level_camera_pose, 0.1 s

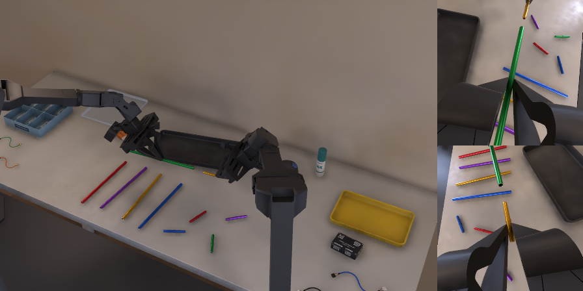R -4 1042 1109, -54 81 22, 38 0 93, 6. L -174 1036 1177, 52 83 -20, -36 1 -93, 8. Camera 1144, 0 65 76, 100 1 0
R499761527446581522538500593006 L456759544552583480464501407008

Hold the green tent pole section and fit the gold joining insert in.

R498761528446581522538500593001 L458760544551584480462501407003
